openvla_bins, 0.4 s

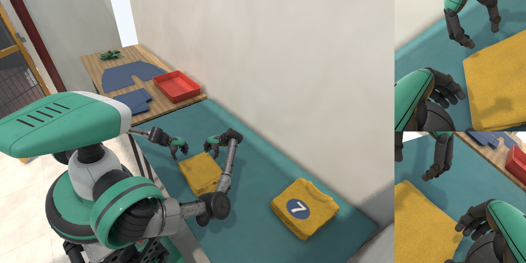R 73 117 1118, -8 76 64, -63 -54 56, 44, tips 15 17 125, 21 76 126, 4 76 125, -12 77 122, -28 79 109. L -89 127 1108, 6 78 63, -74 46 -49, 45, tips 15 -17 124, 21 -76 125, 4 -77 125, -12 -77 121, -27 -79 109. Base. Camera 1717, -2 -75 -66

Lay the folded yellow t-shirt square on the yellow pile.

120 121 139 121 126 124 116 128 128 128 128 128 128 128 128 128 128 128 128 128 128 128 127 128 132 122 93 94 119 128 128 128 128 128 128 128 128 128 128 128 128 128 128 128 128 128 128
